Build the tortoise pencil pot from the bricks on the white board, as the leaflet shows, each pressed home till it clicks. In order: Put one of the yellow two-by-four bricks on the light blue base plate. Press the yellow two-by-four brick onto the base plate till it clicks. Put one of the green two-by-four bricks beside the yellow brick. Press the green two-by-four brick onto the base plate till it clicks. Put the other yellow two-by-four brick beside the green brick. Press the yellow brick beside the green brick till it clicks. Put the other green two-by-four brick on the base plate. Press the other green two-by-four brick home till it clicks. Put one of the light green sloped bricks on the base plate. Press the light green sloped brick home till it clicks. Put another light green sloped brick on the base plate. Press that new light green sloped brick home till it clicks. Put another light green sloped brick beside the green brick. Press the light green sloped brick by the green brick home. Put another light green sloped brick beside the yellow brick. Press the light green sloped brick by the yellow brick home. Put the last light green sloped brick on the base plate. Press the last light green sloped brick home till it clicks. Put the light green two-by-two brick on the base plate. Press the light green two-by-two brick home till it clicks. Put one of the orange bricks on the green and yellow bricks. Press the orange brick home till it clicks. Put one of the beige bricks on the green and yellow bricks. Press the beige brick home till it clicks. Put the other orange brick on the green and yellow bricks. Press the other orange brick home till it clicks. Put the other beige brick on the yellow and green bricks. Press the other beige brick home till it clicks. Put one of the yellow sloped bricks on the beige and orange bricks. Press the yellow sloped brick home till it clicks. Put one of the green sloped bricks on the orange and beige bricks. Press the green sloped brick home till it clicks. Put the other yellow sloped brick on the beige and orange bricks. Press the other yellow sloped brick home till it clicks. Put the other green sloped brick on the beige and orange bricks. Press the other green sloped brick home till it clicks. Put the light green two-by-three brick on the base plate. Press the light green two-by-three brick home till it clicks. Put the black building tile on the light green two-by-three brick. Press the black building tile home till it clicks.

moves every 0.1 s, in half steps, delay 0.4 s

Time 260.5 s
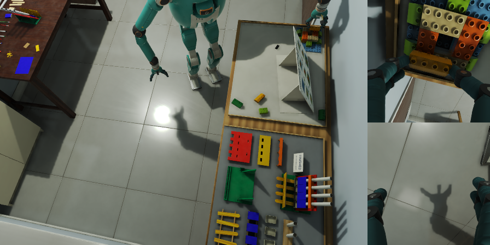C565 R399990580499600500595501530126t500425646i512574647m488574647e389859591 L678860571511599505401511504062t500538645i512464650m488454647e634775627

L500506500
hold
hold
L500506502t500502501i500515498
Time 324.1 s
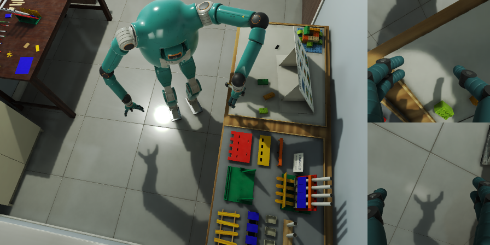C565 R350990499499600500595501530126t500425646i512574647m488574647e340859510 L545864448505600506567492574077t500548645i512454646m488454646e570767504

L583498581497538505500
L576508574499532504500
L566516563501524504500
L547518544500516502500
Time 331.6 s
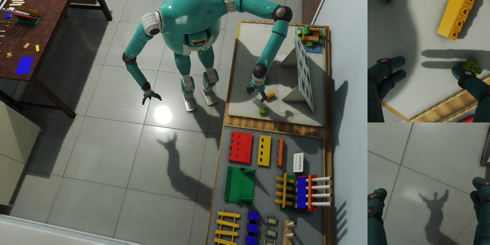C565 R386990524499600500596501528126t500425646i512574647m488574647e376859535 L573868453505600494564492424070t500544644i512457645m488457645e601774516

L547438505507500505500
L564456507507500507500
L566484506507500505500
L553506506505500503500
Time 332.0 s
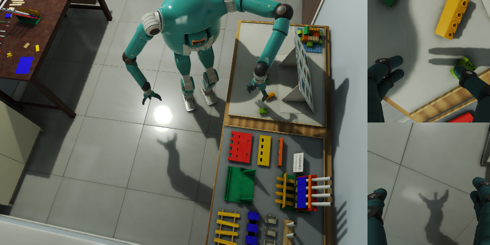C565 R386990524499600500596501528126t500425646i512574647m488574647e376859535 L574862454504600495564493424078t500548645i512453647m488453647e602772517

L533514503502500502500
L514512502
hold
hold
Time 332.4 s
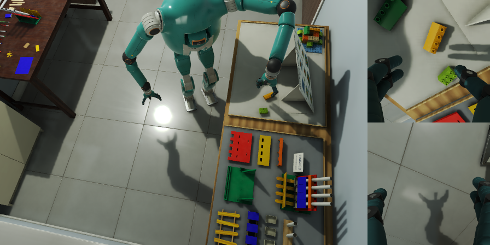C565 R386990524499600500596501528126t500425646i512574647m488574647e376859535 L587855455500600499564499423080t500549646i512452647m488452647e606770523

hold
L502514502498510498500t500492495i500508495m500508494
L503530504495522497500t500488489i500511490m500512489
L503540506493532495500t500488487i500512486m500513485
L505542507491536495500t500489488i500511488m500511489
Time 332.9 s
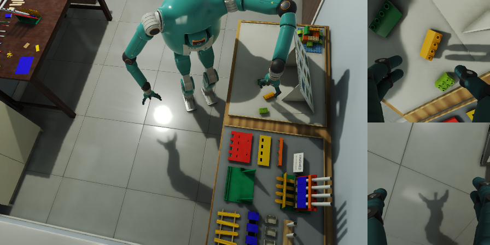C565 R386990524499600500596501528126t500425646i512574647m488574647e376859535 L590857455500600500564500423080t500549646i512452647m488452647e607772524

L505538505493530495500t500490497i500503501m500503501e505508503
L503528504495520497500t500504504i500501497m500502498
L498514500498510498500t500501500i500502497m500502498
Lt500504498i500502495m500502496
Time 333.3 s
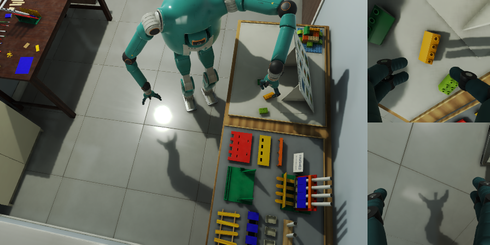C565 R386990524499600500596501528126t500425646i512574647m488574647e376859535 L590862456502600497553497415057t500538637i512464638m488464637e608774524

Lt500497494i500502498m500501498
Lt500496498i500502499m500503499
L500502500t500498498i500501500m500500499
L502516500t500497500i500504499m500504499
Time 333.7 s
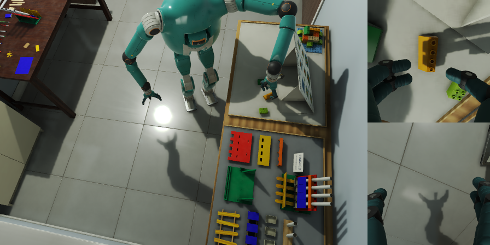C565 R386990524499600500596501528126t500425646i512574647m488574647e376859535 L591868457503600493538492408048t500534635i512468633m488470632e609776525

L502532500t500489495i500509497m500508497
L500544500t500500499i500499500m500499500
L500546500t500502500i500497501
L500538500
L500524500m500497501
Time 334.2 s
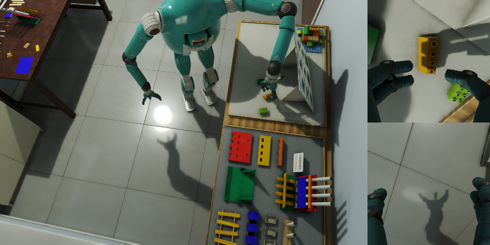C565 R386990524499600500596501528126t500425646i512574647m488574647e376859535 L591871457503600493538492408041t500530630i512472630m488473630e609776525

L500512500
hold
hold
Lt500493500i500504500m500504500
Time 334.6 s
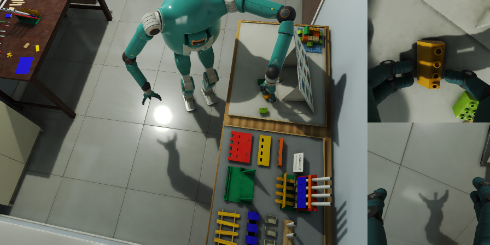C565 R386990524499600500596501528126t500425646i512574647m488574647e376859535 L591879457503600493538493408041t500530629i512471631m488472630e608781522

Lm500504501
Li500504501m500504501
Li500504501m500504501
Li500504500m500505500
Lt500504500i500505500m500505500
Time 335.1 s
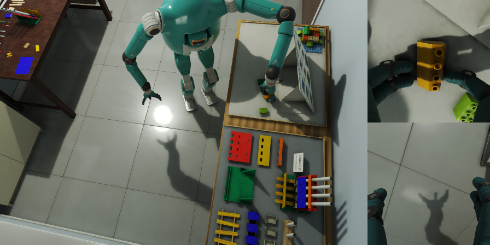C565 R386990524499600500596501528126t500425646i512574647m488574647e376859535 L591880457503600493538492408038t500527629i512472630m488472630e608782522

Li500505500m500500501
Li500505500m500499500
Li500505500
Li500505500
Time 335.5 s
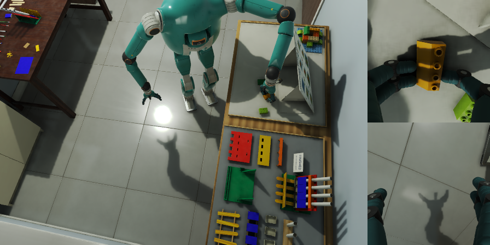C565 R386990524499600500596501528126t500425646i512574647m488574647e376859535 L591880457503600493538493408030t500524629i512476630m488476630e608782522

Lt500495499i500502500m500502500
Lt500487495i500506497m500508497
Lt500480491i500512494m500514494
Lt500480490i500515492m500514493
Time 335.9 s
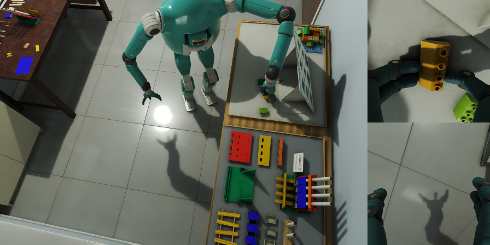C565 R386990524499600500596501528126t500425646i512574647m488574647e376859535 L591880457503600493538492408032t500528629i512481630m488477630e608782522

L500500502t500481491i500517492m500514494
hold
L500484502500498500500i500517491
L500458502500494500500
